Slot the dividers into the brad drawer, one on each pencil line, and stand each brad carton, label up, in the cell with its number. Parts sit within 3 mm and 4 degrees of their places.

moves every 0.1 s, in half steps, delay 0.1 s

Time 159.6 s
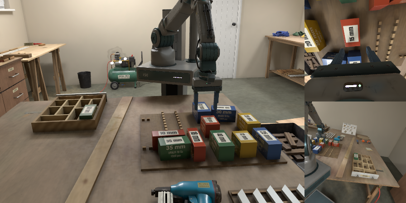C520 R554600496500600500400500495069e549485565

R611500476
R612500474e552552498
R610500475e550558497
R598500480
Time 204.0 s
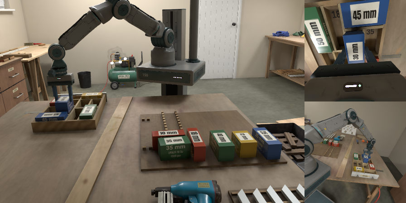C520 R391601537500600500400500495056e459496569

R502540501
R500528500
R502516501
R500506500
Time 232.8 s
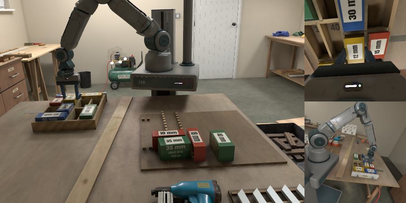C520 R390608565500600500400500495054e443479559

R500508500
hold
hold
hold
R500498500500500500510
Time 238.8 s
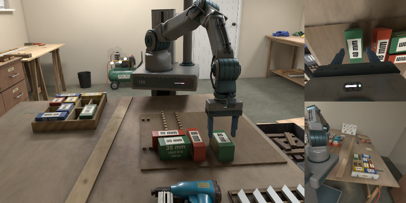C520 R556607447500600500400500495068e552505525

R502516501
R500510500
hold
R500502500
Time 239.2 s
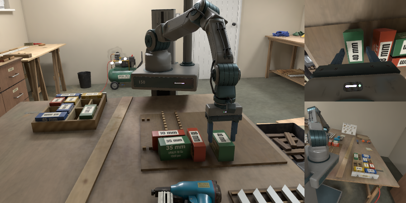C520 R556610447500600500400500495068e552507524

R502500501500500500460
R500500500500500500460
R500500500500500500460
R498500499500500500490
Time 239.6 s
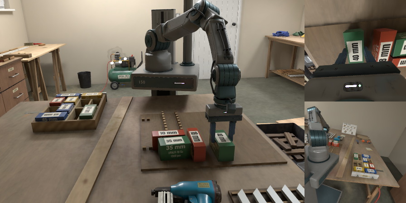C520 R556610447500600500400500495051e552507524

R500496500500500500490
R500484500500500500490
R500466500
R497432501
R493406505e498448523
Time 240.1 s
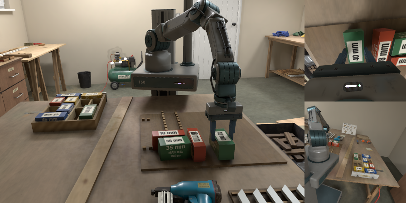C520 R556607447500600500400500495052e552506524

R469408523
R441430545
R418456560
R411476566
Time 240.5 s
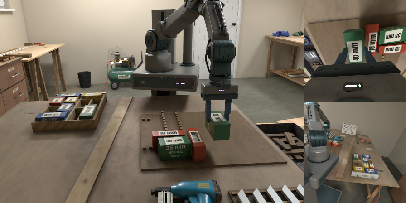C520 R550591452500600500400500495052e550492531

R409490570
R407496569e467450526
R407496569e466456524
R407496569e461458521
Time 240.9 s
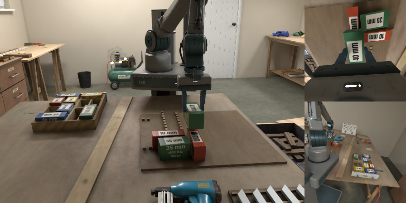C520 R531588466500600500400500495052e542478537

R407496569
R407498569
R409498570
R409496570
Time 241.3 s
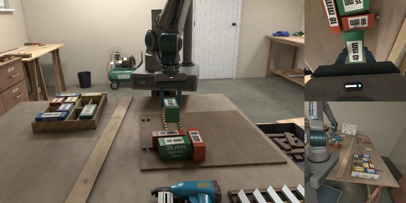C520 R512588480500600500400500495052e533470542

R407496569
R405496568e451476514
R407498569
R407498569
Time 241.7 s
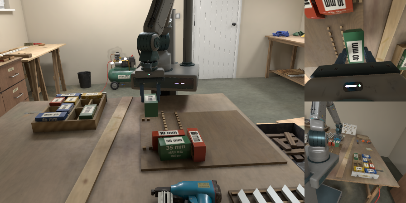C520 R492588495500600500400500495052e522463545

R407496569
R407496569
R409498570
R410498568
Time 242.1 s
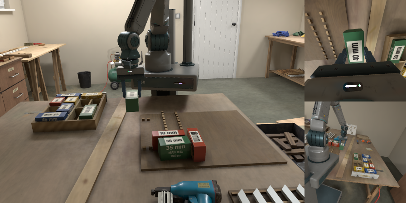C520 R473588509500600500400500495052e510459548

R408498567e446496510
R407496569e446498510
R407496569e443500513
R407496569e440502514
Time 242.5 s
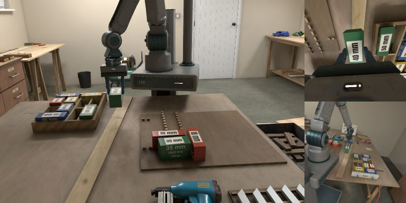C520 R453588523500600500400500495052e497458551

R407498569e438504513
R408498567e438506513
R407498569e438510513
R409498570e438512513
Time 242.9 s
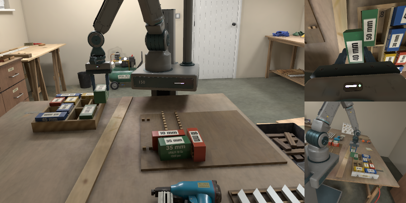C520 R434588538500600500400500495052e484459553

R410502568e434516513
R411506566e433520515
R424516557e436526509
R441524545e445526505
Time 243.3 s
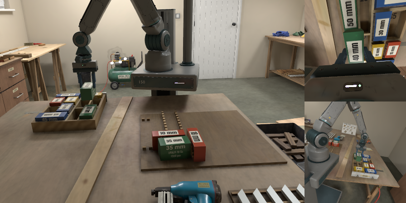C520 R415589552500600500400500495052e470462556

R466524524e462522502
R487516509e479514499
R499506502e494506499
Re498502499
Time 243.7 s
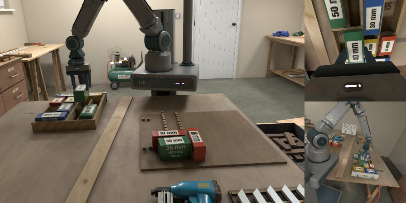C520 R406594558500600500400500495052e462467556

hold
hold
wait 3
R499502506
R499510511
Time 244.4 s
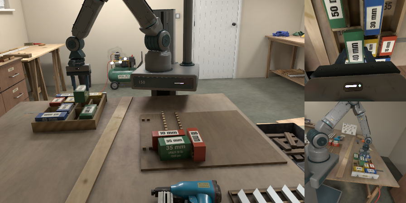C520 R406594558500600500400500495052e461467556

R500516509498500499500
R501520503
R501526503
R502532501
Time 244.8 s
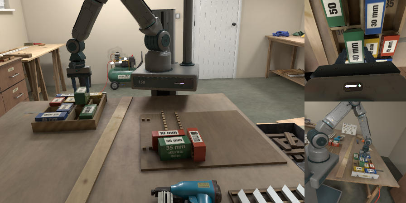C520 R406598560500600500400500495052e458468557

R502538501
R503544499
R503538499
R502528501
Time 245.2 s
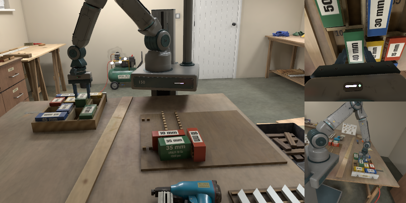C520 R406606560500600500400500495052e453473556

R500514500
R500506500
hold
hold
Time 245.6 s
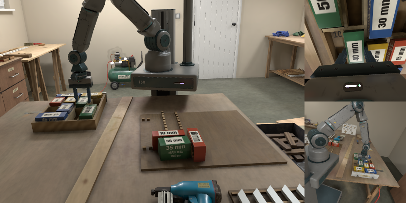C520 R407611560500600500400500495052e450475556

R500500500500500500510
R500500500500500500503
R500496500
R500474500e519486498
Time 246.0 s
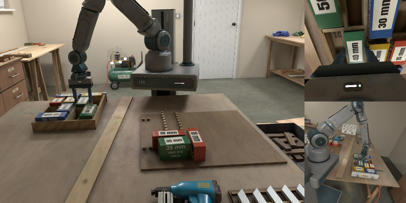C520 R407611560500600500400500495062e450476555

R505452498e538472498
R527446480e554464493
R552456461
R572472442
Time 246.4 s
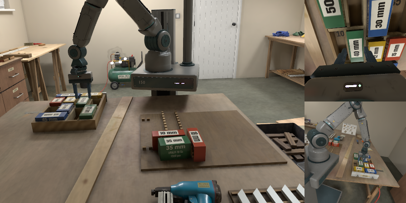C520 R409603558500600500400500495055e457471555

R585488430500500500488
R588496427
R590498428
R589500430e571494467
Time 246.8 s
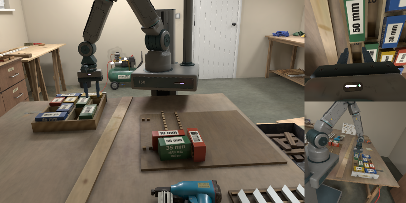C520 R425599545499600500400499495043e471465551

R590500428e573498468
R590502428
R590500428
R589500430
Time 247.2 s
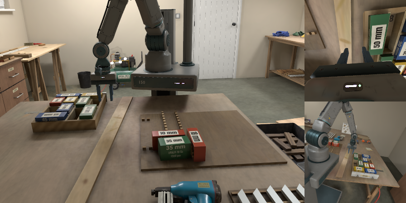C520 R444599529499600500400499495043e486464544

R590500428
R588500427
R588500427
R590500428500500500500e578516480
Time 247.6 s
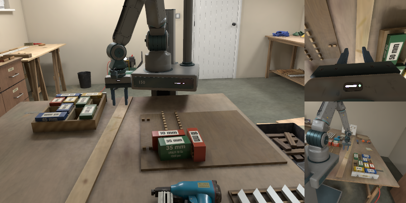C520 R463599514500600500400500495043e500465540

R590500428
R588500427
R588500427
R588500427
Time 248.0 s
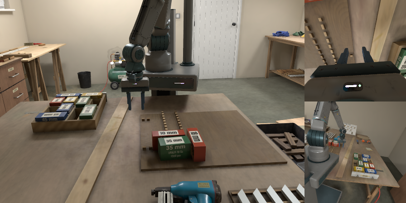C520 R482599499499600500400499495043e516469537

R590500428
R589502430e562532487
R587502429e562538487
R588500427
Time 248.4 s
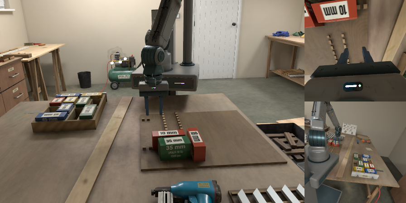C520 R500599484500600500400500495043e529474534

R590500428
R588500427500500500500
R587500429
R577500437
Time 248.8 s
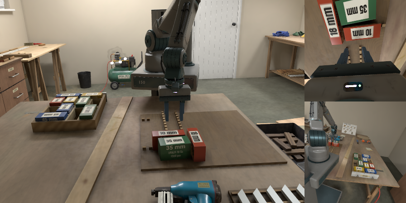C520 R519599469499600500400499495043e540483532

R564500449
R541500464
R523500480
R508500493
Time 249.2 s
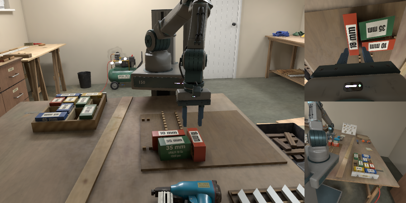C520 R533600458499600500400499495043e545491529

hold
hold
hold
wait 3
R500508500
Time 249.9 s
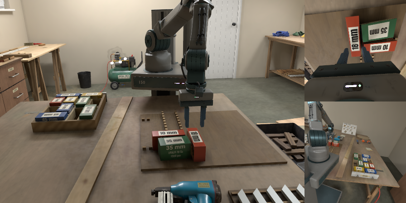C520 R534600457500600500400500495043e545491529

R500518500e505514494
R500532500e507520490
R500540500e504524487
R497536501e503522488
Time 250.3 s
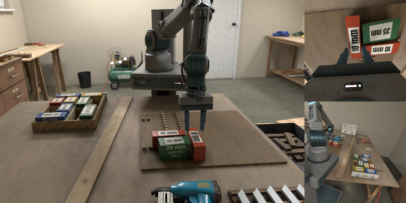C520 R534604457500600500400500495043e546494527

R499526502e500516491
R499516502e498508495
R500510500e498506495
R498504499e499502497
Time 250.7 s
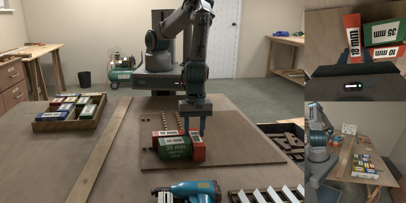C520 R534609457500600500400500495043e546497526

Re500500500
hold
hold
R500500500500500500460
R500500500500500500460
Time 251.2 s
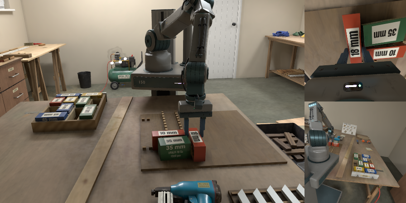C520 R534610457500600500400500495043e546497525

R500500500500500500490
R500500500501500498490
R500498500501500498490
R500486500
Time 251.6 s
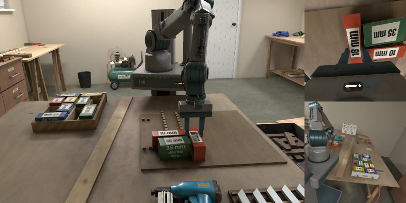C520 R534610457500600500400500495038e546497525

R500468500
R500436500
R494412504
R470412517
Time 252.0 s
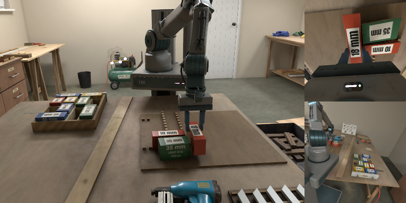C520 R534601457500600500400500495038e546494527

R439432535e478440532
R415458548e471446528
R406478553
R403492555
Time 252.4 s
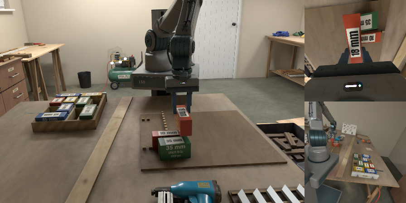C520 R520589464500600500400500495038e541481534

R400496556
R402498557499500502500
R403498555e455474510
R403498555e454478507
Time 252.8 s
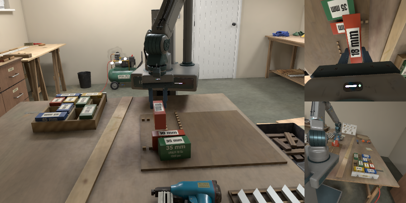C520 R500588476500600500400500495038e530473536

R403498555e448480506
R403498555e444482506
R403498555e444484506
R403498555e443486504
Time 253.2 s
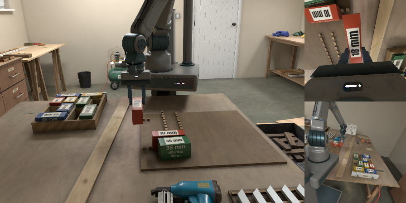C520 R479588488500600500400500495038e520469538

R402498557500500500500e441490503
R400500556e440492505
R403500555e439496506
R403498555e439498506
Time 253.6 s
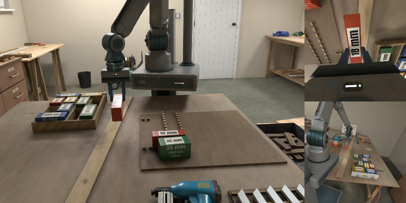C520 R458588499500600500400500495038e507466539

R403498555e439500506
R403498555e437502506
R403498555e436504505
R403498555e435506506
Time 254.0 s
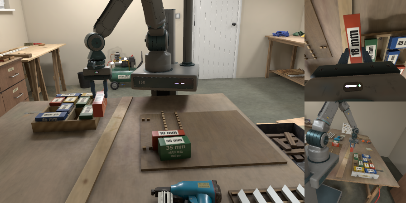C520 R438588511500600500400500495038e494466540

R401500554e434512508
R403504555e434516508
R405508554e433520506
R420516546e438522504
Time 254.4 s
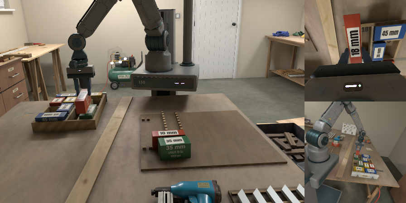C520 R417589523500600500400500495038e480469541

R439524535e446524501
R465524518497500501500e465520499
R485518508
hold
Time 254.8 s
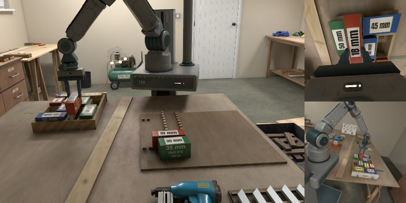C520 R406594529500600499400500495038e469473541

R503500499
hold
R500498500
hold
hold
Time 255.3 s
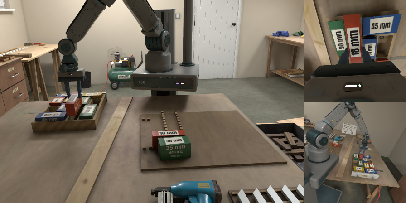C520 R406594529500600499400500495038e469474541

hold
R499504506
R498508513502500501500
R498516513
R500520504
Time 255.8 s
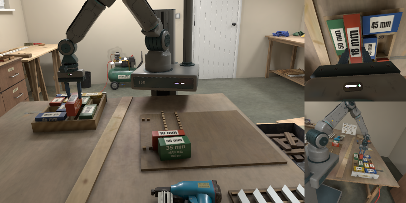C520 R406595530499600500400499495038e468474541

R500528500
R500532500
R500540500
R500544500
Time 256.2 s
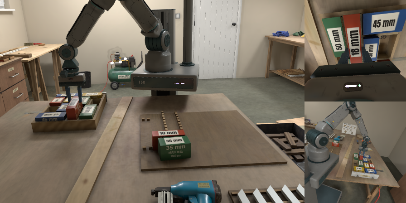C520 R406601531499600500400499495038e465477540

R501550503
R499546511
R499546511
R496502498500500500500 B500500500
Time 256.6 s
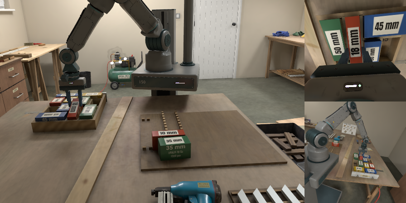C520 R406604529499600499400499495039e463479539

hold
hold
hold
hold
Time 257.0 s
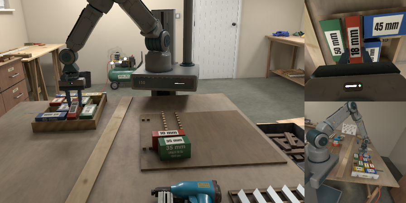C520 R406604529499600499400499495038e463479539

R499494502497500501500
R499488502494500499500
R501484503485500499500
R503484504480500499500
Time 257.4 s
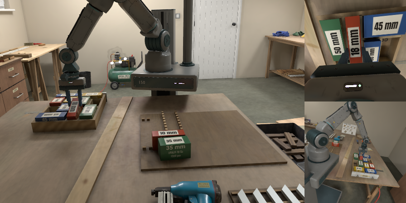C520 R406604529499600497400499495038e463478541

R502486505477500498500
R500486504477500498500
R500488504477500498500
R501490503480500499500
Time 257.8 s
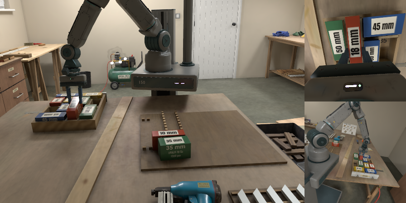C520 R406601530500598482400499495038e457473552

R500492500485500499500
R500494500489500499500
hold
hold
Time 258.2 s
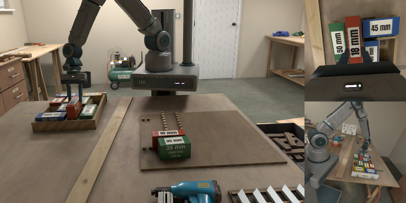C520 R406600530501596471400499495038e453470560

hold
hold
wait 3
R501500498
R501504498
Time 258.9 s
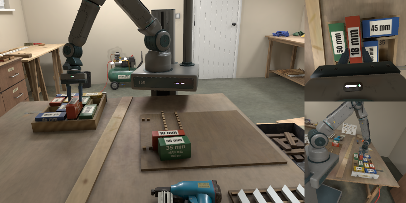C520 R406599530501596470400499495038e453470560

R501508498
R500510500
R500514500
R502520501
